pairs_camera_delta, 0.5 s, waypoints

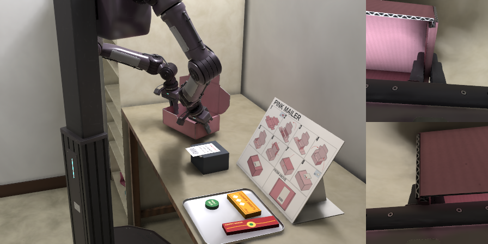R 106 36 1955, 39 65 65, -65 -30 69, 9. L -38 -49 2100, 13 86 50, -66 -30 69, 9. Base. Camera 827, 0 -92 -38

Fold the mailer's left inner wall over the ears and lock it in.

R: position x=-5 y=-1 z=+0 rotation rx=+0.0 ry=+0.4 rz=-0.8 grip=-9 | L: position x=-6 y=-2 z=+0 rotation rx=-0.8 ry=+0.0 rz=-0.5 grip=-4 | base forward=-47 left=+72 turn_left=-12.4
